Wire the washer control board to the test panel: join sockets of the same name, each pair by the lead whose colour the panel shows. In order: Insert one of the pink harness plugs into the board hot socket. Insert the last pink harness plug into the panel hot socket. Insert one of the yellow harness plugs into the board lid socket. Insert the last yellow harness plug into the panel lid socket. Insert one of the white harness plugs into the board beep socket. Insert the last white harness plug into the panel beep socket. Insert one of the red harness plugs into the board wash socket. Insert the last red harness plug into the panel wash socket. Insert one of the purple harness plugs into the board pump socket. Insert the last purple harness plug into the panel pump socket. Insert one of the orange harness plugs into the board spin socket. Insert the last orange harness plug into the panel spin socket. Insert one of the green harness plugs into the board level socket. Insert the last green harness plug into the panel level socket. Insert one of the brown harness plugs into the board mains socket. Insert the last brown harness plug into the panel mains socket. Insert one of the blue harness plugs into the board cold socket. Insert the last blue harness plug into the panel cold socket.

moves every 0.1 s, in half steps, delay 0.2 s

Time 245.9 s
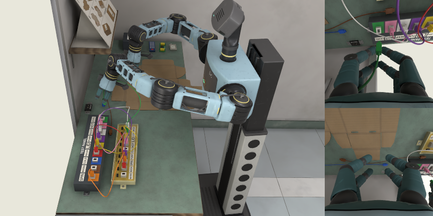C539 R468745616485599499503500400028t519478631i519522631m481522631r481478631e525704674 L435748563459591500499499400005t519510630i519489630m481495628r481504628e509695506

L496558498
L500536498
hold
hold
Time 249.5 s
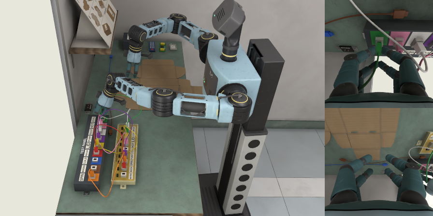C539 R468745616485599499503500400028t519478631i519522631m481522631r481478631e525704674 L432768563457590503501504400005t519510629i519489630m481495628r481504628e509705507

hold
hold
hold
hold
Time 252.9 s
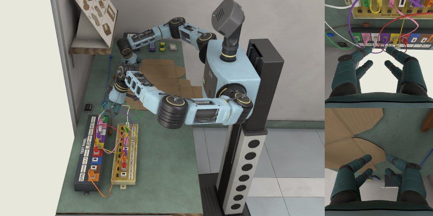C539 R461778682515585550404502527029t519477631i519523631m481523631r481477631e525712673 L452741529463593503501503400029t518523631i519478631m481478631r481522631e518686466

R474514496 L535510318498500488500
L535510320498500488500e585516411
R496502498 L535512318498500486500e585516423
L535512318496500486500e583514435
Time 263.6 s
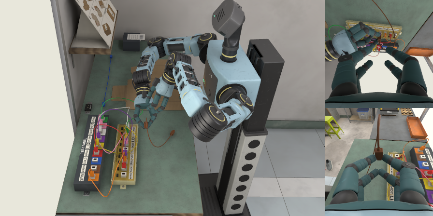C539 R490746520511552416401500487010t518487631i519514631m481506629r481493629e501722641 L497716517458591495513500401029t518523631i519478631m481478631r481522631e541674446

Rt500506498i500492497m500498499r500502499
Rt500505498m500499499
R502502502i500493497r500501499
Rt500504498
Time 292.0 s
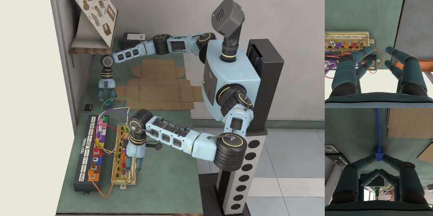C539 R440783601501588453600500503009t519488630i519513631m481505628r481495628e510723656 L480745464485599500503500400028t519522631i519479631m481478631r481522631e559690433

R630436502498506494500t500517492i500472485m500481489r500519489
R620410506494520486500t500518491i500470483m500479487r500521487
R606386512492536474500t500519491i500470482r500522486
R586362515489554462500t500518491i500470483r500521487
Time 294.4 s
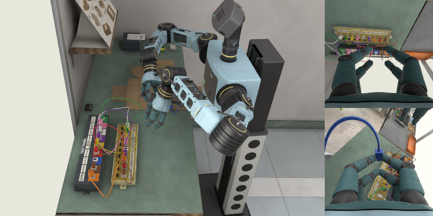C539 R497737538512555417411469466009t518488630i519513630m481505628r481495628e508714658 L499717503464593495511498401028t519522631i519479631m481478631r481522631e554674439

R491552412495532452500 L511496576502498508500
R495532446496520472500 L503502548
hold
hold
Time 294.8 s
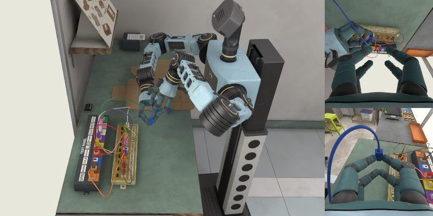C539 R495745523513549414401496483009t518488630i519513630m481505628r481495628e503720647 L501715515459591494513499401028t519522631i519479631m481478631r481522631e548667446

Rt500512495i501478489m500488493r500513493
Rt500506498i501486494m500495498r500505498
Ri501486494 L502502502
Rt500507498i501486494
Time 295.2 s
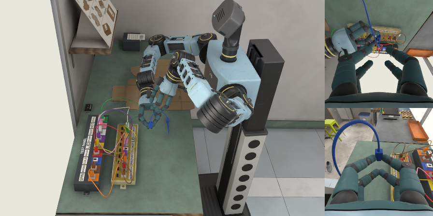C539 R495746521512548413401500486009t518487630i519513630m481506628r481495628e502721644 L501715517459591494513500401028t519522631i519479631m481478631r481522631e547666448

Ri501486494
hold
hold
Ri501487495m500495498
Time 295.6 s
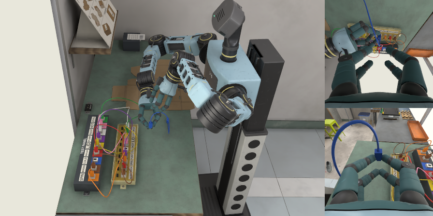C539 R495746521512548413401500486010t518487631i519513630m481506628r481494629e502721644 L501715518459591495513500401028t519522631i519479631m481478631r481522631e547666448

Ri501488495r500505498
Ri501488495m500496498 L502504500t500497500i500502500m500502500r500497500
Rt500507497i501488495r500504498 L496518500500498502500t500495499i500508498m500509497r500492498
Ri501488495 L490536498502498504500t500498500i500502500m500502499r500498500
L478564496t500494498i500510497m500512496r500490497
L468586494502500506500t500501501i500498501m500498501r500502501e478526496
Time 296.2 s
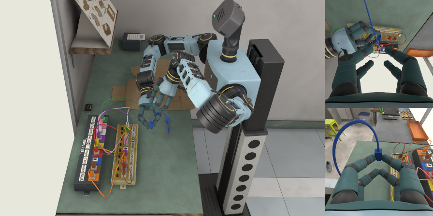C539 R495746521512548413401500486010t518487631i519513630m481507629r481494629e502721644 L500717517458591494513500401020t519519630i519483630m481483630r481518630e546666448

Rt500508498i501487495m500495498r500505498 L464596495e472528500
L464590495i500495502m500494502e472526502
L474572498e476522504
L482550498t500495500i500504501m500503501r500496501
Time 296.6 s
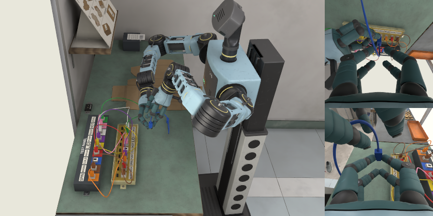C539 R495746521512548413401500486010t518487631i519513631m481507629r481494629e502721644 L494731516456590495514501401021t519519631i519482631m481482630r481518631e542671447

Rt500507497i501488495m500496498r500504498 L490530500i500505500r500496500
Ri501489495m500497498r500503498 Lt500495500i500505500m500505500r500495500
Rt500506498i501490496m500497499r500503499 L498508500t500495500i500506500m500506500r500495500
Ri501490496m500498499 L500504500t500495500m500505500r500495500
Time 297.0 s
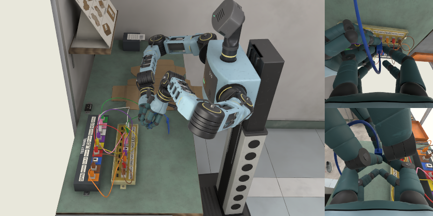C539 R495746521512548413401500486010t518487631i519513631m481507628r481494629e502721644 L492737516456590495513501401013t519515631i519485631m481484631r481515631e540673448

Rt500506498i501489496m500497499 Lt500497499i500504499m500504499r500496499
Rt500505498i501491497 Lt500490495i500516492m500515493r500485493
Rt500502500i500497499m500499500r500501500 Lt500483491i500526485m500524486r500476486
R502500504t500499500i500501500m500501500r500499500 Lt500484492i500524486m500520488r500480488
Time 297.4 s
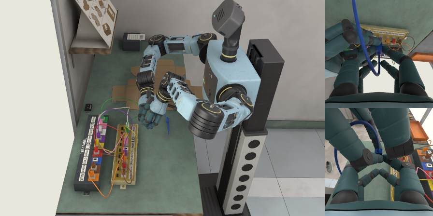C539 R495746521512548413401500486010t518487631i519513631m481507629r481494629e502721644 L492737516456590495513501401008t519512631i519488631m481491630r481509630e539673448

R500494516t500497500i500503500m500503500r500497500 Lt500483492i500526486m500519489r500481489
R498486534502500502500t500495500i500505500m500505500r500495500 Lt500482491i500528484m500520488r500480488
R493476562506494508500t500493500i500507500m500509501r500490501 Lt500481491i500528483m500521487r500479487
R491472588512488518500t500497500i500505500 L502504502t500479489i500532480m500525484r500476484
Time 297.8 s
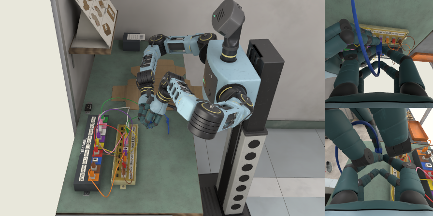C539 R494745523511548413401499487017t518484631i519517631m481510629r481491629e502721646 L491737516456590495513501401006t519511630i519489631m481495628r481505628e539673448

R490476606522478532500t500497500i500504500m500509502r500490502 L496518504500502500500t500470481i500542466m500535471r500465471
R490486616531470546500r500493501e531448560 L488538508500504500500t500469479i500543463m500536468r500464469
R488496618539464557500m500505501 L468570512500506498500
R488502620543460561500 L448596515500510498500t500470480i500544462
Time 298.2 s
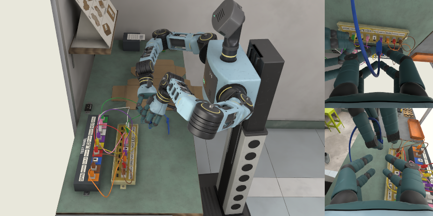C539 R493742536511556418403490480026t518479632i519521631m481518630r481482631e506717653 L491738516456590496513501401005t519510630i519489631m481496628r481505628e539673448

R488504620545454561500 L422610515498512498500
R488506620547450557500r500499500 L402612515498514498500e435546543
R488506618549446555500 L396600511e441542543
R488506618551444551500 L400584507500508500500
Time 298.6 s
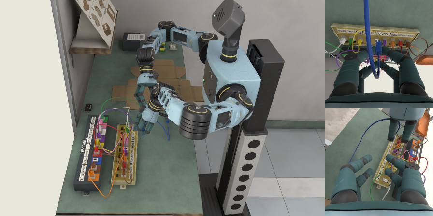C539 R490742557505577437420465451028t518478632i519522631m481521631r481479631e513708664 L480755519457590497507500400005t519510630i519489631m481496628r481505628e529680453

R490506618551440547500 L422562503500506502500
R490506618553440543500 L444542501
R490506618555438539500 L468524500
R488508618556436533500
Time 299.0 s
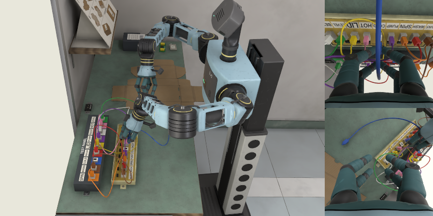C539 R488743574499590457446463424028t518478632i519522631m481522631r481478631e516705667 L467765520458591498504500400005t519510630i519489631m481496628r481505628e523685458

R490508614556436529500
R490508606554440525500
R493506588546452521500
R495504566536464515500
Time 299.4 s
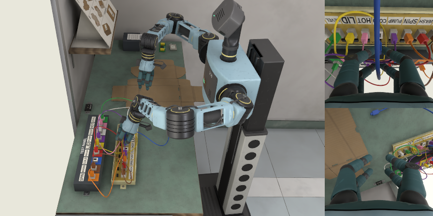C539 R486745595490598486485484402028t518478632i519522631m481522631r481478631e522702672 L464767520457590499503500400005t519510630i519489631m481496628r481505628e521687460

R497502540522478508500
R500502520512488504500
hold
hold
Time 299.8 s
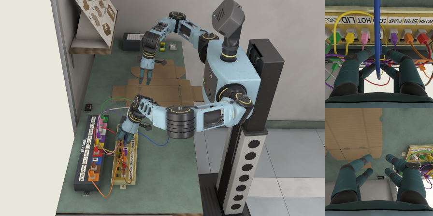C539 R485745604485599498502499400028t518478632i519522631m481522631r481478631e524702673 L464767520457590499503500400005t519510630i519489631m481496628r481505628e522687459

hold
R502502498
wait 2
L504516496510500500500
L504528494518502500500
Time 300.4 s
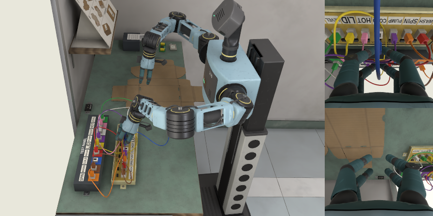C539 R485745604485599499503500400028t518478632i519522631m481522631r481478631e524702673 L464767520457590499503500400005t519510630i519489631m481496628r481505628e522687459

L504534492
L504528494510502502500
L504524498
L502520500
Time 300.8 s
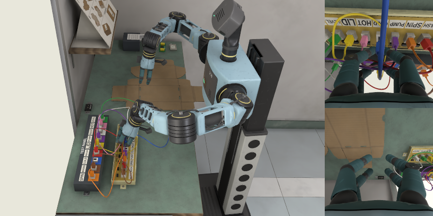C539 R485745604485599499503500400028t518478632i519522631m481522631r481478631e524702673 L464771519457590505502507400005t519510630i519489631m481496628r481505628e523689457

L502520498
L502518496
L502520496
L502522496
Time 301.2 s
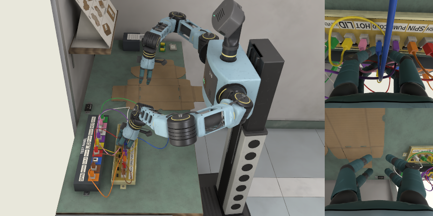C539 R485745604485599499502500400028t518478632i519522631m481522631r481478631e524702673 L464774519456590506502508400005t519510630i519489631m481496628r481505628e523692456

hold
L502518496
hold
L500514496500500500500
